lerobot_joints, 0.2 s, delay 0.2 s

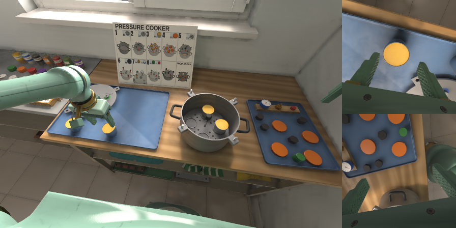R joints 87 77 -63 113 -135 132 77, 418 -400 1029, 0 1 -100, -100 -1 0, 110. L joints 74 70 -80 123 106 -100 -96, 397 313 871, 2 0 -100, 0 100 0, 66. Torso joints 291. Base. Head 8 54. Camera 157 10 1316, 58 8 -81, 14 -99 0
{"right_j1.pos": 87.2, "right_j2.pos": 76.8, "right_j3.pos": -63.4, "right_j4.pos": 112.7, "right_j5.pos": -134.7, "right_j6.pos": 131.7, "right_j7.pos": 77.2, "right_grip.pos": 100, "left_j1.pos": 74.4, "left_j2.pos": 70.1, "left_j3.pos": -79.7, "left_j4.pos": 123.5, "left_j5.pos": 105.7, "left_j6.pos": -99.9, "left_j7.pos": -95.6, "left_grip.pos": 60, "t1.pos": 290.8, "forward.pos": 0.0, "left.pos": 0.0, "turn_left.pos": 0.0, "pan.pos": 8.0, "tilt.pos": 54.1}

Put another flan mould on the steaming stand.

{"right_j1.pos": 87.2, "right_j2.pos": 76.7, "right_j3.pos": -63.4, "right_j4.pos": 112.7, "right_j5.pos": -134.7, "right_j6.pos": 131.7, "right_j7.pos": 77.2, "right_grip.pos": 100, "left_j1.pos": 71.0, "left_j2.pos": 68.2, "left_j3.pos": -80.4, "left_j4.pos": 121.3, "left_j5.pos": 100.9, "left_j6.pos": -96.6, "left_j7.pos": -97.3, "left_grip.pos": 60, "t1.pos": 290.7, "forward.pos": 0.0, "left.pos": 0.0, "turn_left.pos": 0.0, "pan.pos": 8.0, "tilt.pos": 54.1}
